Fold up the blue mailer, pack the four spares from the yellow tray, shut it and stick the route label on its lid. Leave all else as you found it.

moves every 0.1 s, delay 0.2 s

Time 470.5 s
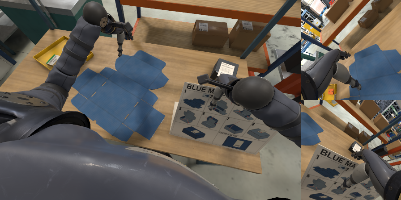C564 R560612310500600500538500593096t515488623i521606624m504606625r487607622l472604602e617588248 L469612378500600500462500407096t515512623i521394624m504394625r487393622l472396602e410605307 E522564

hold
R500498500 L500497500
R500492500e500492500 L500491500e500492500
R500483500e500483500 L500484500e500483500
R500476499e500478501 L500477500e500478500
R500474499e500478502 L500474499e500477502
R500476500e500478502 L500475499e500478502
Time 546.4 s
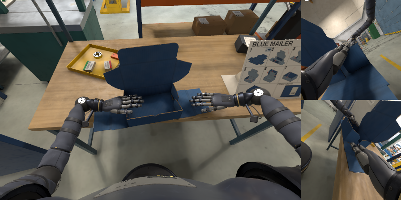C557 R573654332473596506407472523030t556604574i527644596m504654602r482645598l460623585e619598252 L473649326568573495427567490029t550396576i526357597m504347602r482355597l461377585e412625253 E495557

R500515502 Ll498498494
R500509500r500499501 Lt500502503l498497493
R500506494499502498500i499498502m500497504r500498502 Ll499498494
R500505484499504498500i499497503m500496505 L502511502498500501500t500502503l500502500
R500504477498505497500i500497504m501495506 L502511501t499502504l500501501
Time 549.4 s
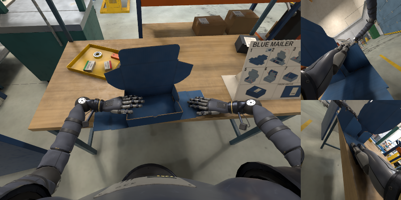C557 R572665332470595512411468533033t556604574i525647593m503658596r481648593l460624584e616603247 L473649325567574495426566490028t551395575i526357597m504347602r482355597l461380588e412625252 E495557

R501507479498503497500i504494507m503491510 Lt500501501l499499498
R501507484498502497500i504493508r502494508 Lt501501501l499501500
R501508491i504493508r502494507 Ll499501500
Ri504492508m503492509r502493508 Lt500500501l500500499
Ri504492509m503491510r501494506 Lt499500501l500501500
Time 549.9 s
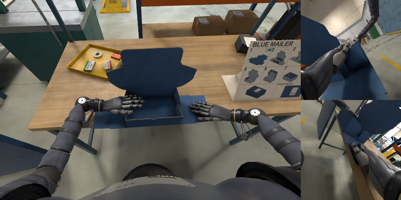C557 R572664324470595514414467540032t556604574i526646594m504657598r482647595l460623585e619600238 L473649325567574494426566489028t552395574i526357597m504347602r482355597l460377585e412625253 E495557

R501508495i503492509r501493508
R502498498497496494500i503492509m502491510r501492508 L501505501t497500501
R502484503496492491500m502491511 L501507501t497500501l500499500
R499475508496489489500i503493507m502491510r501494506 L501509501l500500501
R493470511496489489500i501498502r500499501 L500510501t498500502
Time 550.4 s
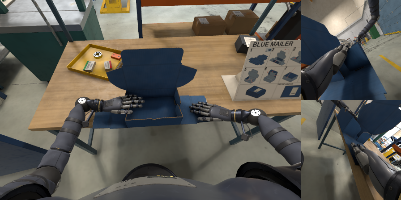C557 R572663323471595513414468539029t556604574i527643597m505654601r483644598l460623585e620599238 L473649325567574494426566489028t552395574i526357597m504347602r482355597l460378584e412625252 E495557

R481474511497491490500i498504495m499502498r499504496 L500511501l501502503
R470483510497492491500i497506494m498506494r499506494 Ll500501501
R465492507498494493500i498505494m498506493 Lt499502503l500501501
R465496506499495496500i499503497m499504495 Lt501503503l500501502
R465499504499496499500m500501498 Lt500503503l500501502
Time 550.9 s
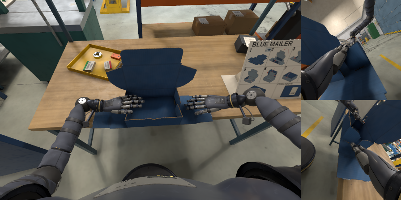C557 R565651328487599503404487524026t556604574i528641600m505649607r483643600l460623585e623593252 L473650326567574495426566490027t551394573i526357597m504347602r482355597l460377584e412625253 E495557

R466499504500497500500m500503496 Lt499502504l500501502
R468500503500498500500m500503497 Lt499501504
R470500502500498500500m500503497
R472500501500498500500m500501499 Lt498501503l499501501
R473501501m500499501 L500511500t500502503
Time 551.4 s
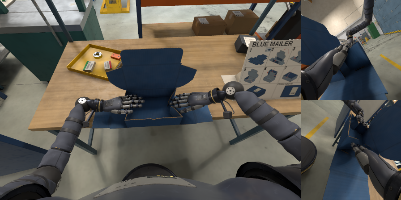C557 R547649330491600502402491518029t556604574i527643597m504653602r482645598l460623585e616600261 L473649326567574496426566490027t550394574i526357597m504347602r482355597l461377585e412625253 E495557

R481501501 Lt501503503
Lt500503504
R510500501 Lt499502504l500501502
R528500500500501500500 Lt499501504
R540501498500502501500l499500499 Lt499501503
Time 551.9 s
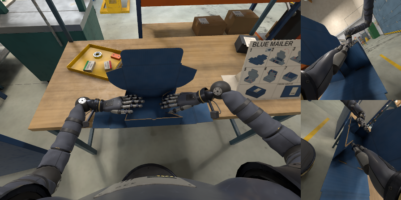C557 R536649329491600502402491516029t555604574i527643597m504653602r483645598l461623585e611604265 L473649326567574495426566490028t550395574i526357597m504347602r482355597l460377584e412625253 E495557

R545502497500503502500l499500500 Lt500502503l500503504
R549503496500505503500 Ll500504504
R551503495500506503500 Lt502503503l500504504
R542505486501507505500e521470472 Lt503503503
R528508475502508508500e518471466 Ll499500499
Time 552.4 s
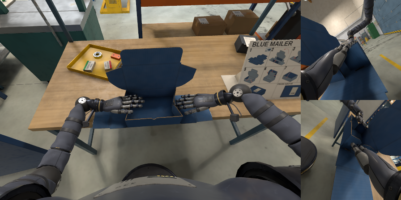C557 R557650327488599503403488521029t555604574i527644597m505653602r483645597l460623585e622594255 L473649326567574495426566491027t550395575i526357597m504347602r482355597l460378586e412625253 E495557

R519509469503509509500e509483458 Lt502503503l499499498
R518511467504510510500e497500448 Ll499498498
R519513464504511511500 Ll499500500
R519515461504512511500 Lt501502503
R517517459505513511500 Ll499501501
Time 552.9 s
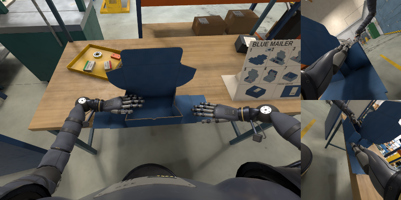C557 R573653314474596511410472534029t556604574i527644597m504653602r483645597l460623585e628585234 L473649326567574495426566490028t550395574i526357597m504347602r482355597l460378585e412625253 E495557

R514518458506513511500 Lt501502503
R512519459506513511500e461516451 Lt501502503l500500501
R507514473504509508500 Ll500500501
R502506490501504503500
Ll500502502
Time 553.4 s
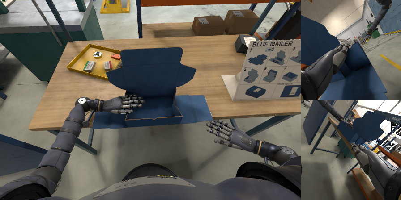C557 R581661292459586530429450550029t556604574i527644597m504653602r483645597l460623585e610594202 L473649326567574495426566490027t549395574i526357597m504347602r482355597l459376584e412625253 E495557

R499501502 Ll501503503
hold
R499512502501502501500 Ll500501501
R498527504502505503500 Ll499500500
R497530509502505503500
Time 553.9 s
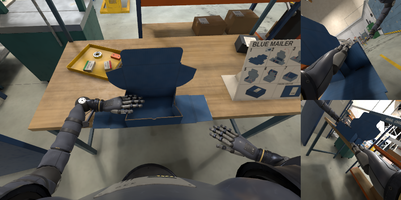C557 R582662289458585532433447551029t556604574i527644597m504653602r483645597l460623585e607595199 L473649326567574495426566490027t549394574i526357597m504347602r482355597l461378586e412625253 E495557

R497523517501504502500
R498513524
R498504529500501500500e505509520
R499489525500498500500e512499516
R499473517500495500500e518489509
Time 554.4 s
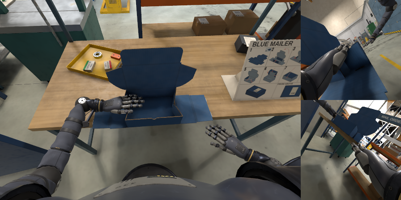C557 R581674296457582538439443554029t556604574i527644597m504653602r483645597l460623585e600606205 L473649326567574495426566490027t549395574i526357597m504347602r482355597l460377585e412625253 E495557

R498464513499492499500
R497463512498490497500m500501499
R496463513497488495500
R494463514496487494500m500502498e531472522
R491465515496485494500m500502497e530472528 L501511501500500500500
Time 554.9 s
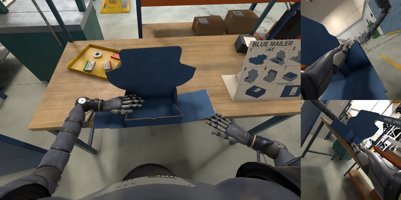C557 R580660305455583532432445548028t556604574i527644597m504652604r483645597l460623585e611600211 L473649326567574495426567490027t549394574i526357597m504347602r482355597l460377585e412625253 E495557

R489469515497484494500m500503497e526475534 L501511502502500500500
R486473517498484494500 L502510503504500500500t501502503
R483475517498483494500m500503497 L501510503505501501500
R481476518498483493500m500503496 L501510502504501501500
R478477518498484492500m500502498 Lt501503504
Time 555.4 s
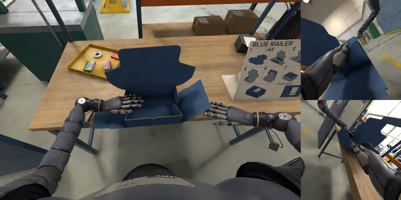C557 R575643312459590515415456529029t556604574i527644597m504653603r483645597l460623585e626586227 L473649327568574499427567492027t549394573i526357597m504347602r482355597l460377585e412625252 E495557

R475479517498486491500m500503497 Lt501503505
R471480516499487489500e496505539
R477486512500491491500m501500499e492513526 Lt500503506
Rm501499501 Lt499504507
Rm500504494 Lt499504507
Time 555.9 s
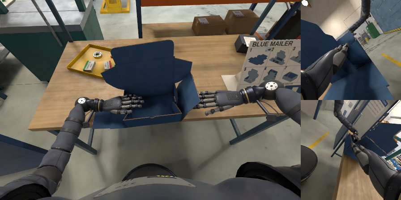C557 R564631320472596501404472504029t556604574i527644597m504653603r483645597l460623585e629581250 L473649327568573500427568495026t550393572i526357597m504347602r482355597l460378586e412625253 E495557

Rm500507490 Ll501500500
Rm500508488 Lt499504508
Rm500508488
Rm500507489 Lt498505508l500499500
L502510501501499502500
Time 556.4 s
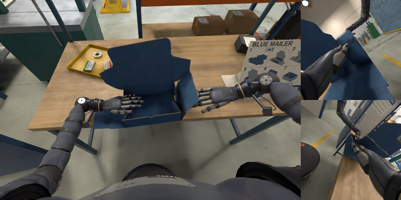C557 R562629321476597501403476501028t556604574i527644597m504650606r483645597l460623585e628582253 L472649327568573500427568495027t551394572i526357597m504347602r482355597l460378586e412625253 E495557

Rm500508489 Lt498505508
Rm500508489 Ll499499499
R500503500500501501500m500509489 Lt499504508l500500499
R509509496500505506500m500504497 Lt498504509l499500500
R518514491500509510500
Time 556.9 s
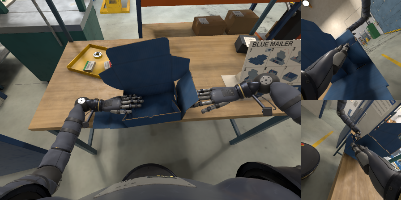C557 R562630321476597501403476501029t556604574i527644597m504654599r483645597l460623585e628582253 L472649327568573500427568495027t551394573i526357597m504347602r482355597l460377585e412625253 E495557

R521517488501511511500m500501500 L504510501503499502500t497505508l500501500
R520519488502513510500m501502498 L503510502t496504507l501502502
R516520487502515508500m501502497 L502509502503500502500l501501501
R513520486501516506500m501502498 L501508502504500502500t504506506l501500500
R513519485501517506500 L500507502t506506506l500499499
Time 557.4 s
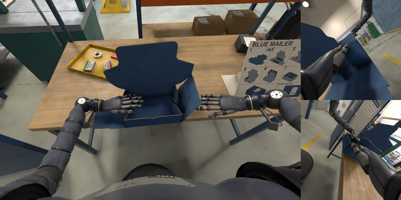C557 R569636316463592507409462516030t556604574i527644597m504655599r483645597l460623585e629583239 L473649327568573501427568495027t547394576i526357597m504347602r482355597l460378586e412625253 E495557

R512517487502515505500m501499502 L500507501503500501500t507506505
R507511493501508502500 Lt506505505
Rm501498503
R500501501m500498502 Lt507505505
R499500500500500500500m500498502 Lt506504504
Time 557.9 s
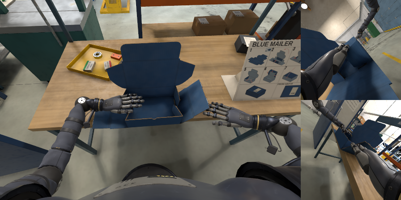C557 R575644310457588520420453537031t556604574i527644597m505656599r483645597l460623585e622590221 L473649328568573504427568498028t546395577i526357597m504347602r482355597l460377585e412625253 E495557

R499500500
hold
R499498503500498499500 Lt506504503
R494492508499492497500e511490520 Lt507504503
R490485513498487495500e517484534 Lt507504502
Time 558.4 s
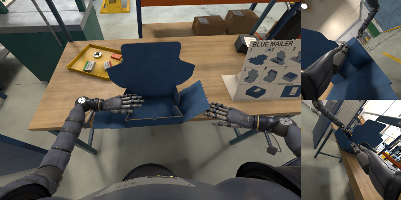C557 R575644310457588520420453537029t556604574i527644597m505653602r483645597l460623585e622590220 L473649328568574504426568498028t547395576i526357597m504347602r482355597l460377585e412625252 E495557

R488483516498485494500m499500500e516483540 L500508500501500501500t508504502l499501500
R486482515498484494500
R483482515498485493500
R480482515499487491500 Lt507504503l500501501
R477482515499488490500 Lt507504502l500500501
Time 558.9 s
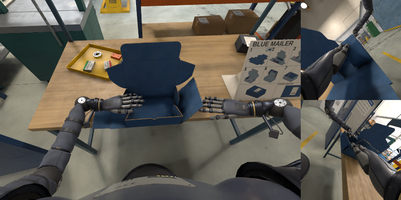C557 R570637315462592508410461518029t556604574i527644597m504653603r483645597l460623585e629583237 L473649328567574504426567498027t548394575i526357597m504347602r482355597l460378585e412625252 E495557

R478484513499490491500m500501499 Lt507503502
R487490508500495495500 Lt507503502l501501501
Lt506503503l501500500
Ll501499499
Rm500501498 Lt506504503
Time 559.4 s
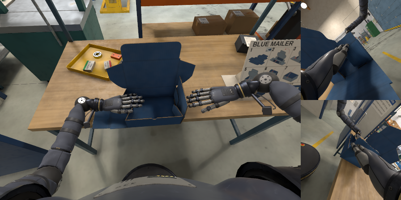C557 R561629321476597500403476501029t556604574i527644597m504653603r483645597l460623585e629581254 L473649328567574505426567498027t548394574i526357597m504347602r482355597l460378586e413625252 E495557

hold
Lt507504503
R498500501m500502499
R498500500 Lt507504503l499500500
hold
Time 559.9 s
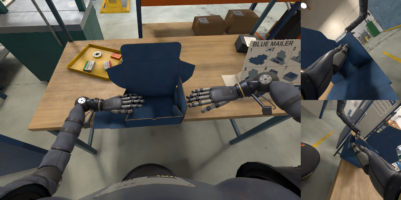C557 R561629321476597500403476501029t556604574i527644597m504653602r483645597l460623585e629581254 L473649328567574505426567498027t547394574i526357597m504347602r482355597l461377585e412625252 E495557

Rm501501498
Rm501501499 Lt506504503
Rm501500500 Ll500500501
Rt506496502i499497503
Rt521476515i498488512m500494506r500497504l501499501 Lt505503504
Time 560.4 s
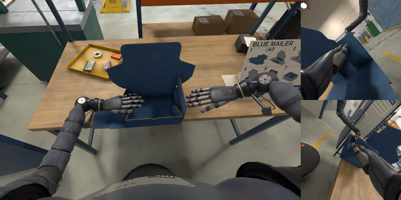C557 R561629321476597500403476501029t556604574i527644597m504654602r483645597l460623585e629581254 L473649328567574505426567498027t547394574i526357597m504347602r482355597l460377585e412625252 E495557

Rt519446534i496476521m500475519r502487512l503496505 Lt506503504l501501501
Rt492420546i495468523m499466519r503480516l506492509 Lt504502503l501502502
Rt447409537i497476515m499467514r504475516l509486513 Lt504503503
Rt443434518i498484507m500478506r503476512l509486512 Lt505504503l500500499
Rt463463502m500486503r502482508 Ll500499498
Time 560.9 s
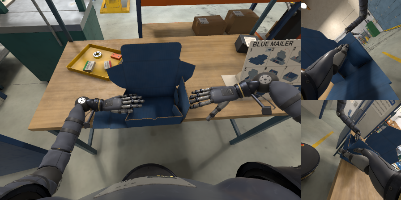C557 R561629321476597500403476501055t575556606i523621617m504631619r484633609l463619590e629581254 L473649328567574505426567498026t547394574i526357597m504347602r482355597l460378586e412625252 E495557

Rt488484497m500491502r501489504 Ll499498498
Rt493494498l501499501 Lt506503504l499500500
Rt497511500r500499500 Lt506504504l499500500
Rt499525503l500502499 Lt505503504
Rt502536503 Lt503503503l500499499
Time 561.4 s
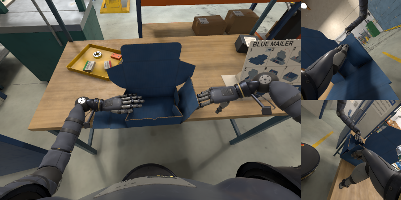C557 R561629321476597500403476501096t520488623i521605624m504605626r487606622l472603603e629581254 L473649328567574505426567498027t546394574i526357597m504347602r482355597l460377585e412625252 E495557

Rt502531500 Lt504503503
Rt502525498 Lt504504503
Rt502514498 Lt506504504l501500500
hold
Ll501500501
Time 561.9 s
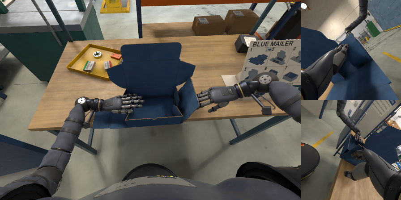C557 R561629321476597500403476501061t520529626i521605624m504604626r487607621l472604602e629581254 L473649328567574505426567498026t546393574i526357597m504347602r482355597l460377584e412625252 E495557

hold
Lt506505504
Lt507505504l500502502
Ll500503503
Ll500502502
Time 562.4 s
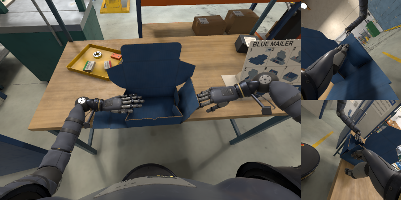C557 R561629321476597500403476501054t521536625i521605624m504604626r487607621l472604602e629581254 L473649328567574505426567498027t547394574i526357597m504347602r482355597l461377585e412625252 E495557

Ll499499499
hold
Ll499499498
Lt508504503l500498497
hold
Ll500499499
Lt508505503
R498499502 Ll500501501
R490494508501499498500 Ll500501501
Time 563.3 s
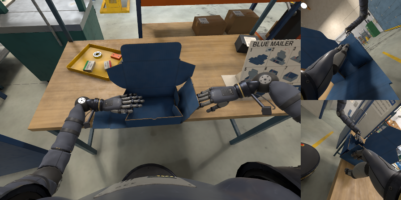C557 R561629321476597500403476501054t521536625i521605624m504604626r487607621l472604602e629581254 L473649328567574505426567498027t548394574i526357597m504347602r482355597l460376583e412625252 E495557

R480489515503497497500 Ll500501501
R474486519504496497500
R473486519504497497500 Ll500501501
R473486517506498496500 Lt507504504
R473487514508498496500
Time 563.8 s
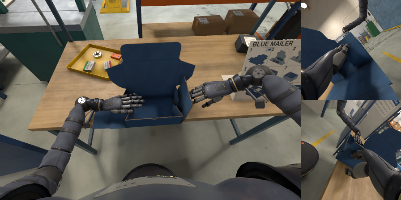C557 R554625327479598503402479497054t521536625i521605624m504604626r487607621l472604602e625586261 L473649328567574505426567498027t548394574i526357597m504347602r482355597l460377585e412625252 E495557

R473491510512499495500i500501500
R474496508516501495500m500500499
R477505506518502495500 L500505497497501500500
R481515506519502495500 L500503495493501500500
R487524506518502495500 L501502494491500500500t507504502
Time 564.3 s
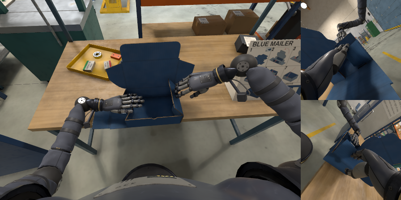C557 R540620334488597521401489492052t521536625i521602625m504604626r487607621l472604602e619591271 L473649328567574505426567498027t548394574i526357597m504347602r482355597l460378585e412625252 E495557

R492531505516503496500 L501501494491500499500t507504501
R495534504513502497500 L501502497494501499500
R496534505508501498500 L500503499497501500500t503502501
R496535506504500499500 Lt503501501
R497534506 Lt501500500
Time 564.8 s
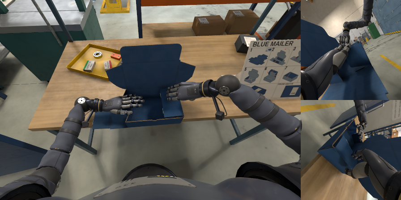C557 R534632338496587550400499494054t521536625i521606624m504604625r487607621l472604602e617597265 L473648325567574495426567489031t554398576i526357597m504347602r482355597l460378585e412625252 E495557

R499522504 Lt500499500
Lt499499499
Lt498499498
Lt499500499
Lt499499499
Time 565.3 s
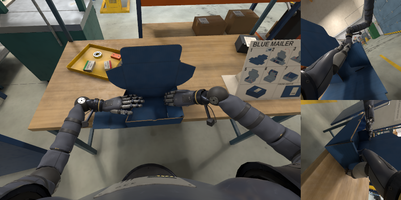C557 R533644340497585553400500494055t521536625i520607623m504604625r487607621l472604602e614602263 L473648325567574495426566490030t555397576i526357597m504347602r482355597l460378585e412625252 E495557

Ri501494502m500495500r500495500 Lt502500499l500499500
Ri501492502m500484500r500487502 Lt501500499
Ri501492502m500485501r500484503 Lt501500500
Rm499488501r500485502 Lt501500500l500500499
Rt499503499i500497501m499484499r500490500 L501502501t503501501l500500499
